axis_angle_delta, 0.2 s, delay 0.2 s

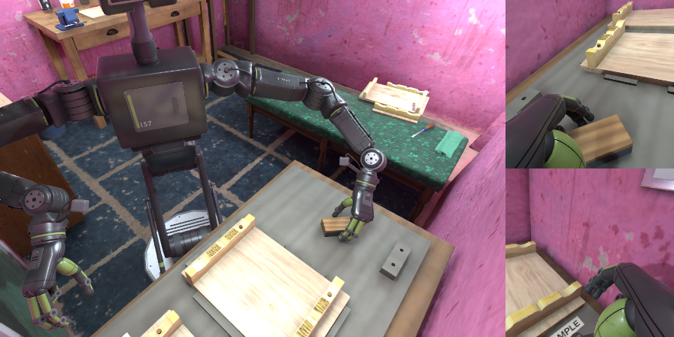R 563 -242 178, 41 30 -86, 84 -50 23, 56, tips 15 11 124, 23 82 125, 7 82 126, -10 40 66, -22 39 60. L 483 453 35, -10 -44 -89, -97 25 -1, 66, tips 15 -6 125, 24 -89 126, 7 -86 125, -10 -40 66, -21 -39 59. Base. Camera 910 17 797, -68 24 -69, 32 95 1

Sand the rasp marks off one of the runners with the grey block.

right position: 0.0 0.0 0.0; rotation: 0.99 0.00 -0.10 0.1; gripper: 5.6; thumb: 0.0 0.0 0.0; index: 0.0 0.0 0.0; middle: 0.0 0.0 0.0; ring: 0.0 0.0 0.0; little: 0.0 0.0 0.0
left position: 0.0 0.0 0.0; rotation: 0.98 -0.17 0.06 0.1; gripper: 5.4; thumb: 0.0 -0.6 0.0; index: 0.0 0.6 0.0; middle: 0.0 0.8 0.0; ring: 0.0 -0.1 -0.1; little: -0.1 0.0 0.0
base: 0.0 0.0 0.0
